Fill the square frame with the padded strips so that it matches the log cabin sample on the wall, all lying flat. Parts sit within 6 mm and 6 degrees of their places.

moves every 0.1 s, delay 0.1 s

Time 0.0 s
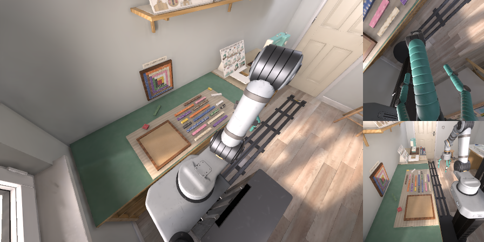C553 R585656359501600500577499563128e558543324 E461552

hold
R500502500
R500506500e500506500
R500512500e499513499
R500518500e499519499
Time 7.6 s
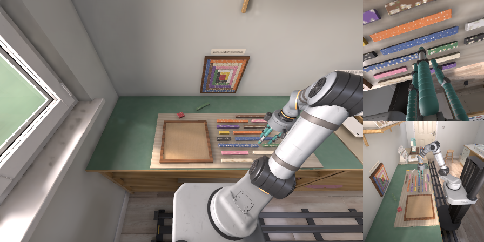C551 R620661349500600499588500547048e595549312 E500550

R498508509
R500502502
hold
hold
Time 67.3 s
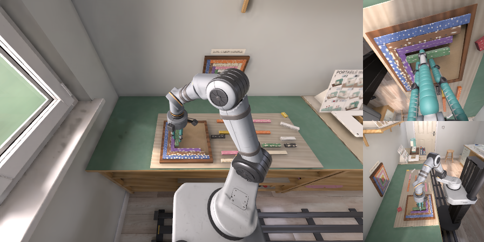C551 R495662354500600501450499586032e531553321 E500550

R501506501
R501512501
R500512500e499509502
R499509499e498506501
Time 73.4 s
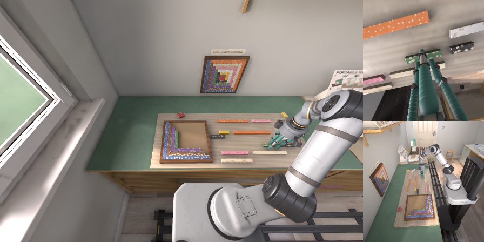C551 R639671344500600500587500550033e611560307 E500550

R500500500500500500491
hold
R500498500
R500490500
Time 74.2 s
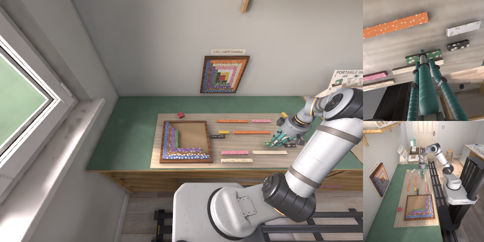C551 R639666344500600500587500550032e609557305 E500550

R454488499e474486490
R443493499
R437497498
R435499499
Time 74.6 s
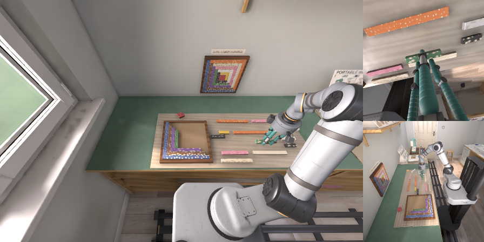C551 R620659344501600501587499550032e598550301 E500550

R434500499
R435500498
R435500498
R434500499
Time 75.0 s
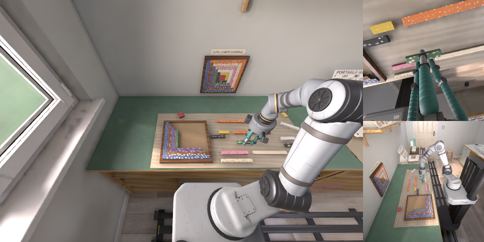C551 R592659344501600501587499550032e584545300 E500550

R434500499
R435500499499500500500
R435500499
R435501499
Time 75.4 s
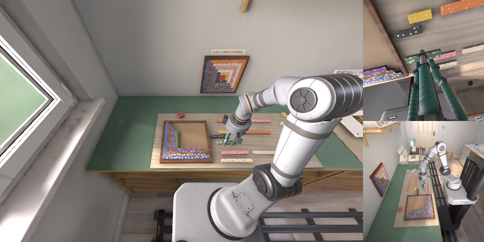C551 R567659343501600501587499550032e572543301 E500550

R435501499e471503511
R434501500e469505512
R435502500e466505514
R440503500e466507514
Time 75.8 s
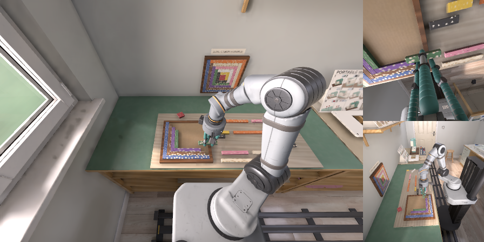C551 R535659343501600501587498550032e558544307 E500550

R447504500
R462505500
R477505501
R490503501
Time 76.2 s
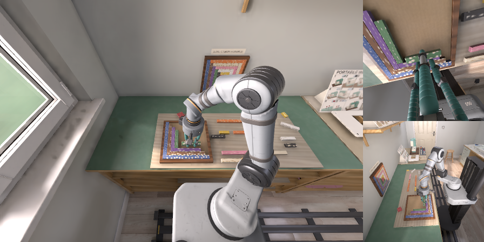C551 R513661343501600500587499550032e544547312 E500550

hold
R499500500
R500500500
R500501500
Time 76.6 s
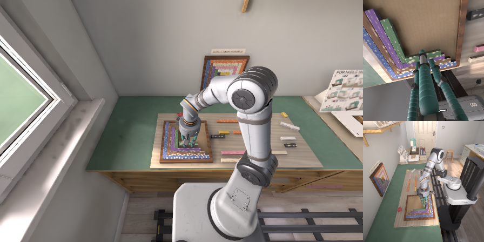C551 R510662343500600501587500550032e542548313 E500550

R501506499
R501511498
R500512498
R498509497
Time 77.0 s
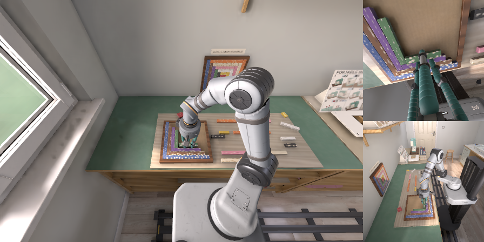C551 R510665342500600500587500550032e541548314 E500550

R497505496
R496501496
R497500497
hold
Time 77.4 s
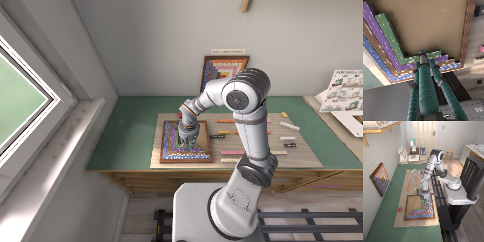C551 R509667341500600501587500550032e540549314 E500550

hold
R499500499500500500513
hold
hold
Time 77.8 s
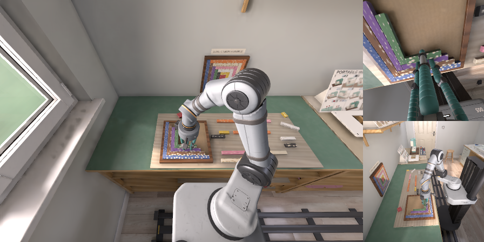C551 R509667341500600501586499550034e540549314 E500550

hold
hold
hold
R500497500
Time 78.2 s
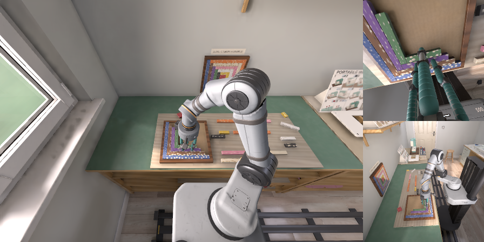C551 R508667341500600501586500550045e540549314 E500550

R500491501
R503488502499500500503
R509492503
R520497507
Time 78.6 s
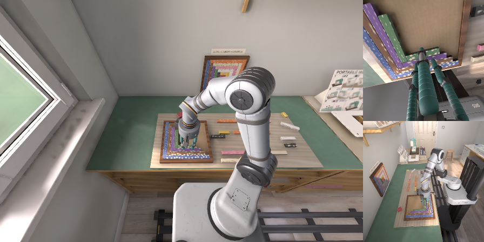C551 R509663341500600500586500550045e541548313 E500550

R532498512
R543498516
R550499518
R552500519500499500500
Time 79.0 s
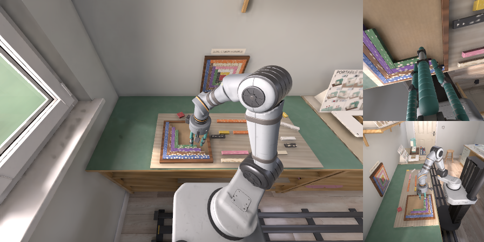C551 R525662347500600500586500550048e549547313 E500550

R553500519
R554501520
R554502520
R551503519501499499500
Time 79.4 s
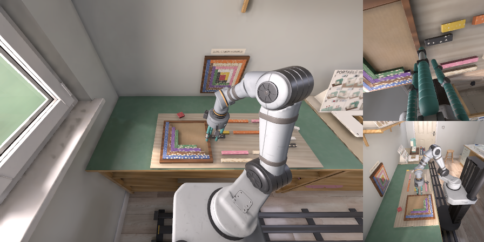C551 R548662355499600499586501551048e561547315 E500550

R546504517
R537505514
R524505510
R512504505
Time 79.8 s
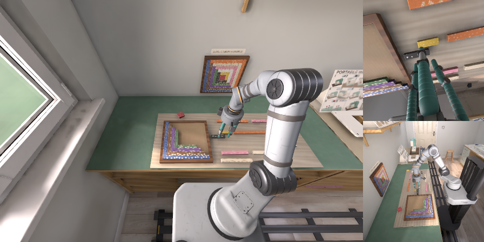C551 R566664361500600499586501552048e571550318 E500550

R504502502
hold
hold
R491500499
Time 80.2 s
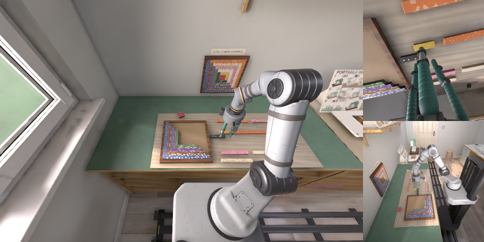C551 R569665362500600500586500552048e572550319 E500550

R483501497500501500500
R480504496
R482508497
R489510498
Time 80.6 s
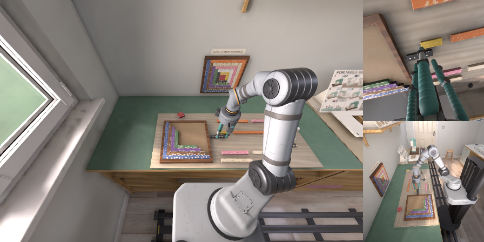C551 R563666362500600500586500551048e569550319 E500550

R496509500
R499508500
R500506499500500500479
R500504500
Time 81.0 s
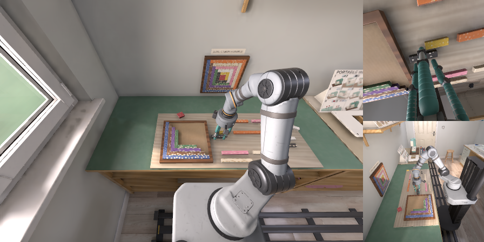C551 R560670361500600500586500551048e567552322 E500550

hold
hold
hold
hold
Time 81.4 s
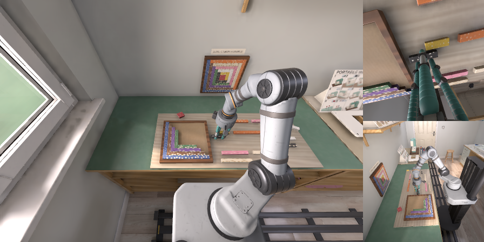C551 R560671361500600500586500551033e567552323 E500550

hold
R500500499500500501492
R500498499
R500490500
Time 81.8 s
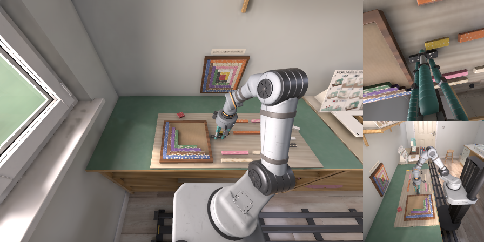C551 R560671361500600500586500551032e567552322 E500550

R499482500
R494480500500496500500
R487482499500489499500
R475485499500479499500
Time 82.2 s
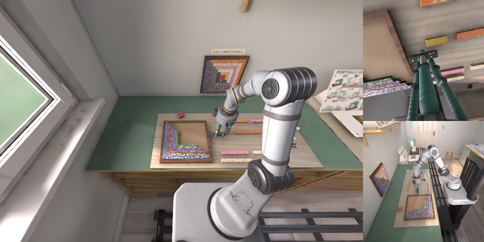C551 R559664361499600500585500553032e567549319 E500550

R462489498500470500500
R453494497500464500500
R449497497500461500500
R447499497499460500500
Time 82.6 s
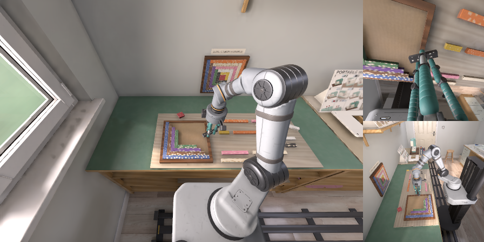C551 R544659360500600501556499583032e560547317 E500550

R447500497499461501500e474506506
R447501497500461501500
R448502497500461501500
R451504497500463501500
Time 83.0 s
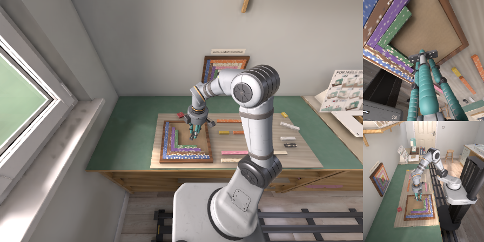C551 R517659359501600500492500600032e547550320 E500550

R457505498500469501500
R470504498501478501500
R482504499501486501500
R492502500500493501500
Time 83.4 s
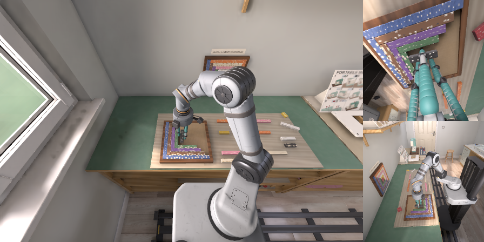C551 R503661358501600500455500589032e536552323 E500550

R498501500
hold
hold
hold
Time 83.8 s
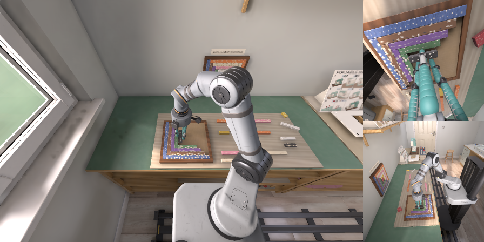C551 R500662358500600500449500586032e534553323 E500550

hold
R501506501
R502512500501501500500
R501512499
R499508499
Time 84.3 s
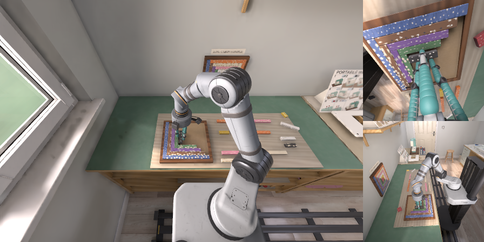C551 R500664358500600500450500586032e533554324 E500550

R497504497
R496502495
hold
R499500499
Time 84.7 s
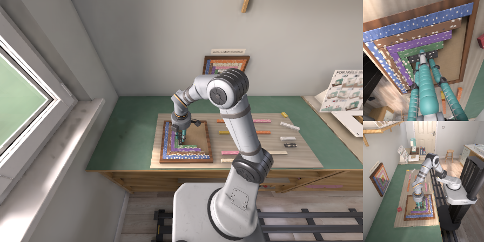C551 R500667356500600501450499587032e532554324 E500550

R499500500
hold
R499500500500500500513
hold
hold
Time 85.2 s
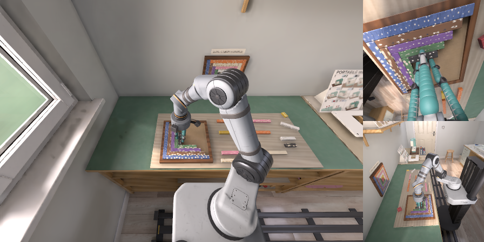C551 R499667356500600501450499587032e532554324 E500550

hold
R500499500
R500494500499500500500
R502488500499500500503
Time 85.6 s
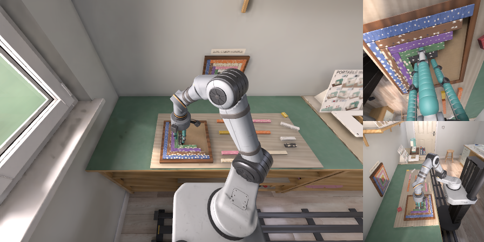C551 R499667356500600501450499587045e532554324 E500550

R508490500499502500500
R516495499499505500500
R531498499500509500500
R545498499500513500500
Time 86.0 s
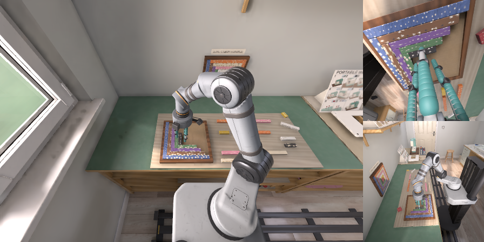C551 R503663356500600500453500588048e536552322 E500550

R556498498500516500500
R561499498500516500500
R564500498500516500500
R564500498500517499500
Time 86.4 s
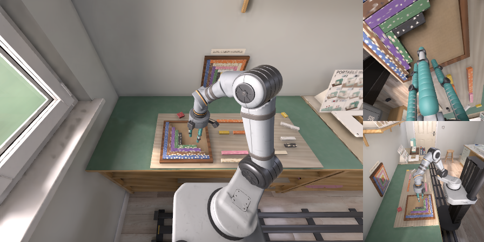C551 R525662355499600500473499596048e550549318 E500550

R563500498499517499500
R563500499499517499500
R564500499500517499500
R563500499500516499500
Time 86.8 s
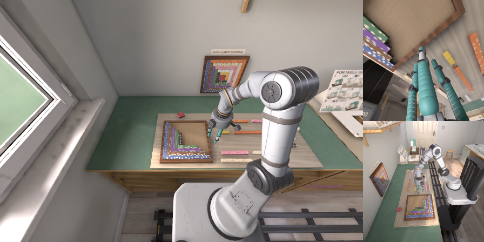C551 R550662355499600500495500600048e566547314 E500550

R563500498500516499500e532504492
R563501499500517499500
R563500498500517499500
R564500499500517499500
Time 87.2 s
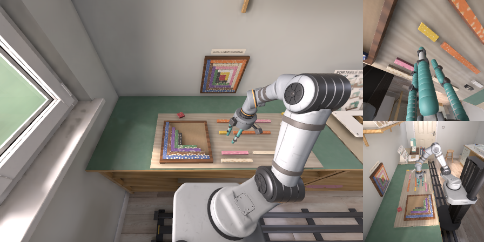C551 R581662354499600500523500597048e580548310 E500550

R563500499500516499500
R564500499501516499500
R564500499501517499500
R564500499500517499500
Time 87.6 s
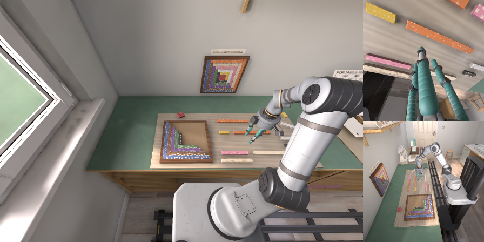C551 R609662353499600500547500588048e594551309 E500550

R564500500500517499500
R564501500500517499500
R564501500500516499500
R562502500500516499500
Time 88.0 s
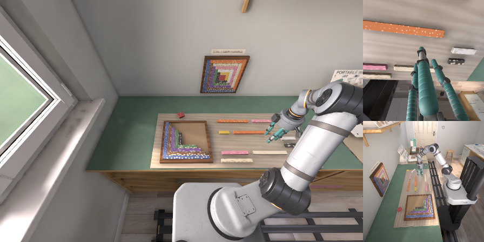C551 R637662352499600500568501573048e608558311 E500550

R558504500501515499500
R551505500501513498500
R536506501500509498500
R522505501500505499500
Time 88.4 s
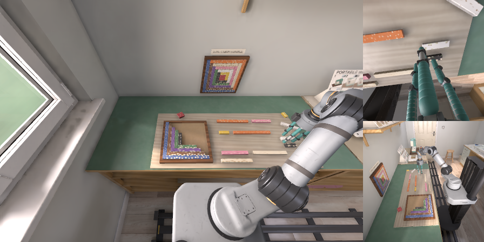C551 R660664351498600500581501558048e622569313 E500550

R510503502501502499500
hold
R500500500500500499500
hold
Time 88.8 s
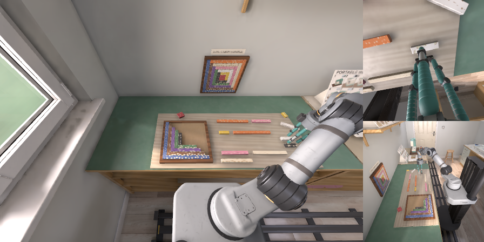C551 R668665351499600500585500552048e626574314 E500550

hold
R500504489
R500508479
R501509482
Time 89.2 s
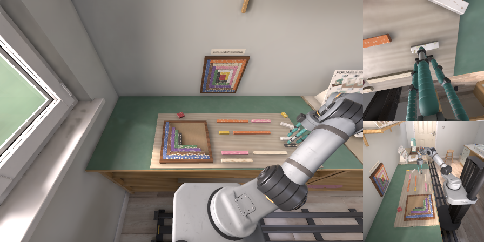C551 R668666349500600500585500552048e626573312 E500550

R500509491
R499509498
R500507499500501500479
hold
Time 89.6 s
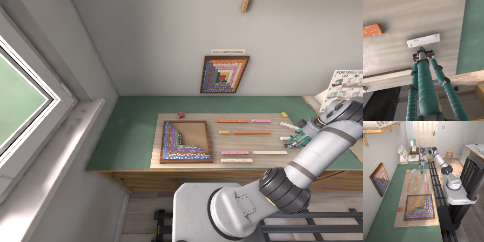C551 R668670344500600500585500552048e626572310 E500550

R500501500500500500500
hold
hold
hold
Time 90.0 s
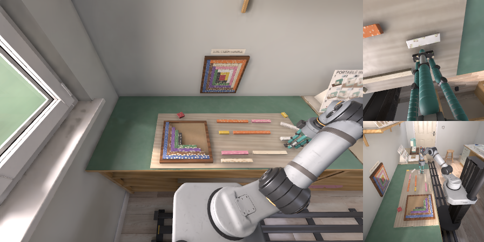C551 R668671344500600500586500552033e627572310 E500550

hold
R500500500500500500492
R500499500
R500491500e499498496
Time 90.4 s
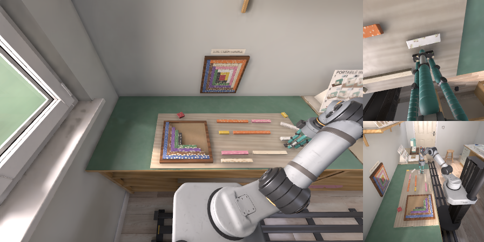C551 R668671344500600500586500552032e627572310 E500550

R499482500e496494494
R493479499
R485481500
R471485501
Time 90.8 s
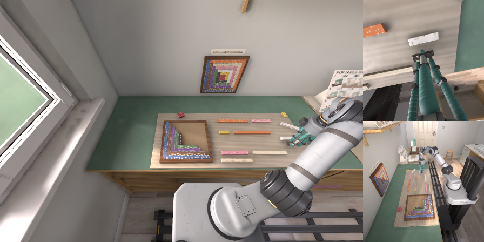C551 R667665344500600501586500552032e625569308 E500550

R458488501
R447493501
R441497501
R440499500
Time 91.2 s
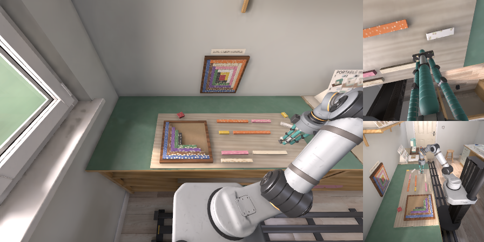C551 R650660345501600501586499552032e614558306 E500550

R439500500
R439500501499501501500
R440500501
R440500501
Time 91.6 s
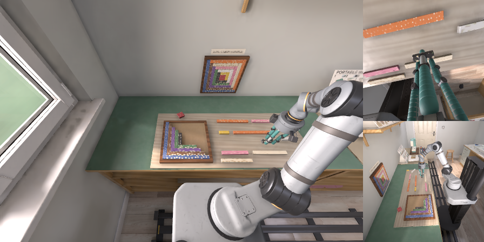C551 R624659345501600501586499551032e599550304 E500550

R441500501
R441500501e475494497
R440500501
R441500500
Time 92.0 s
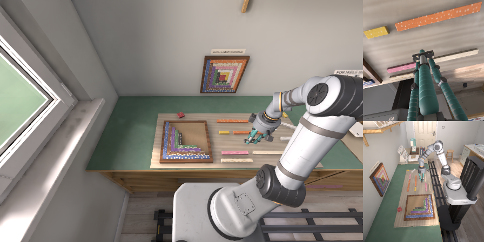C551 R601659346501600501586499551032e586546303 E500550

R440500501
R440500502
R440500501
R440500501
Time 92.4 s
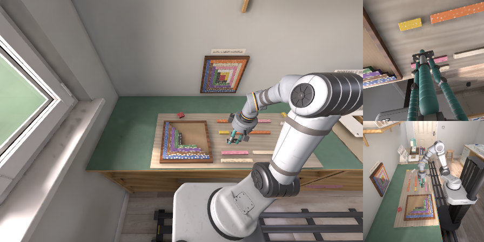C551 R572659347501600501586499551032e574543304 E500550

R440500502
R440500502500501500500
R440500502
R441501502
